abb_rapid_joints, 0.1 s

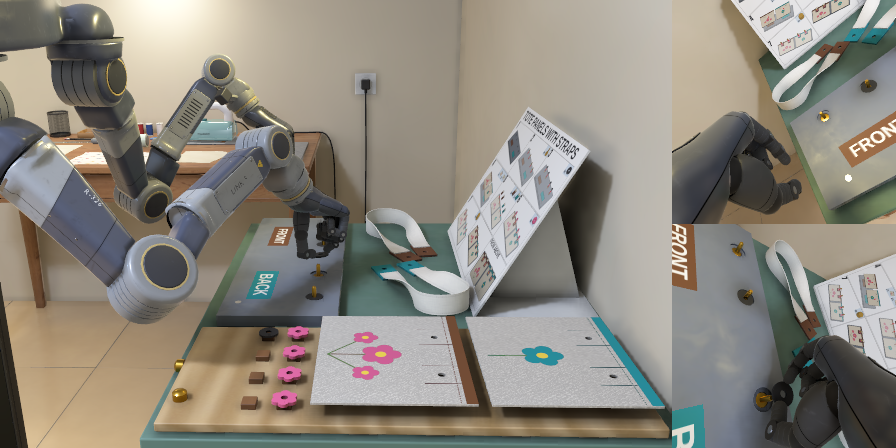R joints -3 48 -56 83 27 -75 11, 487 122 48, 9 -8 -99, 64 77 -1, 13, tips 18 27 107, 18 65 108, 7 45 62, -10 42 56, -22 42 51. L joints 78 34 -28 112 46 -107 -22, 372 441 128, 1 0 -100, -100 0 -1, 10, tips 16 -29 125, 15 -64 126, 7 -44 74, -10 -41 66, -22 -39 60. Torso joints 531. Base. Camera 567 -1020 473, -5 95 -30, 100 4 -1
T_ROB_R: MoveAbsJ [-3.1,48.1,-56.3,83.2,26.5,-74.8,11.5], vmax, fine, tool0;
T_ROB_R: g_MoveTo 12.7;
T_ROB_R: Set_thumb [17.9,27.3,106.8];
T_ROB_R: Set_index [17.7,64.9,108.5];
T_ROB_R: Set_middle [6.6,45.1,62.4];
T_ROB_R: Set_ring [-10.4,42.4,55.8];
T_ROB_R: Set_little [-21.8,41.5,50.5];
T_ROB_L: MoveAbsJ [77.8,33.9,-28.4,112.2,45.5,-106.8,-22.2], vmax, fine, tool0;
T_ROB_L: g_MoveTo 9.6;
T_ROB_L: Set_thumb [15.5,-29.1,124.8];
T_ROB_L: Set_index [15.3,-63.9,125.7];
T_ROB_L: Set_middle [6.7,-43.6,73.9];
T_ROB_L: Set_ring [-9.8,-40.5,65.8];
T_ROB_L: Set_little [-21.7,-39.3,59.9];
Set_torso [531.5];
Set_base [0.0,0.0,0.0];

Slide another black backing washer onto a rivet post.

T_ROB_R: MoveAbsJ [-2.9,47.8,-56.4,83.4,26.2,-74.4,11.4], vmax, fine, tool0;
T_ROB_R: g_MoveTo 0.0;
T_ROB_R: Set_thumb [17.4,30.2,105.4];
T_ROB_R: Set_index [18.6,59.2,106.1];
T_ROB_R: Set_middle [6.6,45.2,62.3];
T_ROB_R: Set_ring [-10.7,42.7,55.5];
T_ROB_R: Set_little [-21.0,40.6,51.3];
T_ROB_L: MoveAbsJ [77.8,33.9,-28.4,112.1,45.5,-106.7,-22.2], vmax, fine, tool0;
T_ROB_L: Set_thumb [15.6,-29.0,124.9];
T_ROB_L: Set_index [15.2,-63.9,125.7];
T_ROB_L: Set_middle [6.6,-43.5,73.3];
T_ROB_L: Set_ring [-9.8,-40.6,65.2];
T_ROB_L: Set_little [-21.5,-39.4,59.9];
Set_base [-0.1,0.1,0.0];
